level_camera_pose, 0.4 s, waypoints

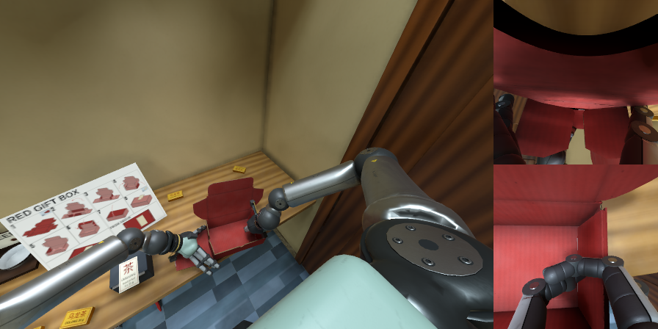R 26 729 399, -21 91 36, 90 3 43, 12, tips 0 6 133, 23 -17 99, 0 37 148, -23 34 147. L -158 729 318, 61 74 28, -42 0 91, 126, tips 0 86 140, 23 -103 129, 0 -90 139, -23 -103 128. Base. Camera 1548, 0 66 75, 100 0 0
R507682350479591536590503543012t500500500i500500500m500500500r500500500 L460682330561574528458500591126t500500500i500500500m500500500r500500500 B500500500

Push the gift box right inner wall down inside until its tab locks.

R506683350479591536590504543000t500500501i500501502m500492499r500494499 L460682329t500501498i500517511m500505501r500517511
